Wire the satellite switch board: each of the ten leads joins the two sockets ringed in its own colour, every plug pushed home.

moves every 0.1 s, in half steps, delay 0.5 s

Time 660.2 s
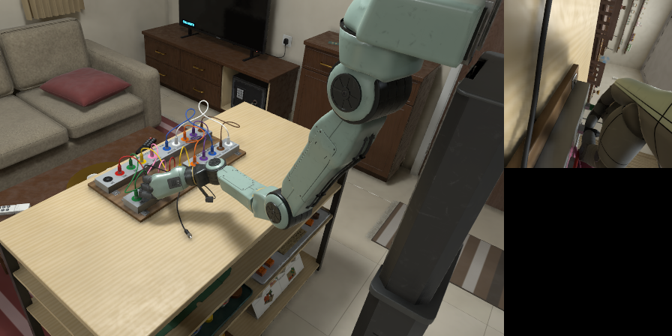C535 R429711518428543554436490423000t521543629i524567632m508554575r487552567e539660447

Rm500499504r500499503
R502498500m500500503r500499503
hold
R502500498t499502499i500498498m500500503r500499503
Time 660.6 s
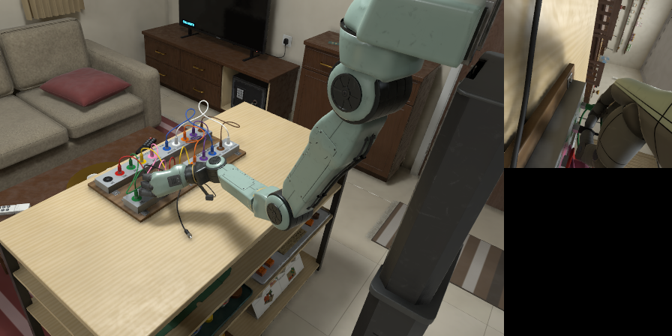C535 R429709518428543554437490423000t524542629i525567632m508554575r487551567e539660446

Rt499499499i500503498m500499506r500499506
Rt499497499i500506498m500501505r500499507
Rt499497499i499506499m499502504r500499506
Rm499500503
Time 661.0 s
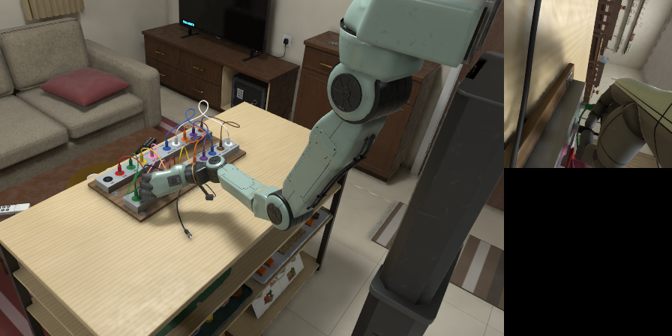C535 R429709518428543554437490423000t524542629i525567632m508553580r487550571e539660446

R500502500m500499503r500500501
Rm500499502
R502500498t500499500i500501500
R515494487t500498500i500502500m500500501
